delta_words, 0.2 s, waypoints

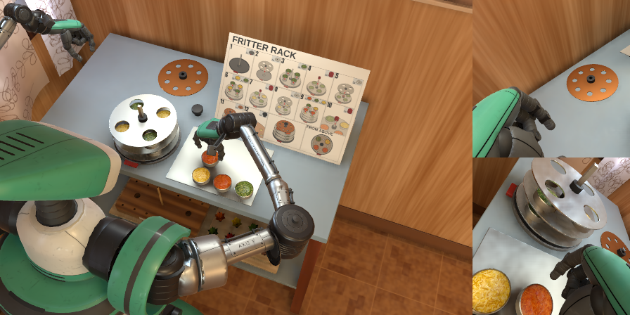R -91 1157 815, 1 100 0, -81 1 58, 42, tips 15 7 125, 15 85 126, 6 44 74, -10 40 66, -21 39 59. L -469 1009 1080, 28 94 -20, -58 0 -81, 21, tips 14 -21 124, 15 -72 125, 6 -43 74, -10 -40 66, -22 -39 60. Base. Camera 1213, -1 83 56, 100 1 0

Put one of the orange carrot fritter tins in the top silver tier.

R down 11 away 1 close 1t500500500i500500500m500500500r500500500l500500500 L right 0 tipaway 0 open 1t500500500i500500500m500500499r500501499l500500500 B500500500
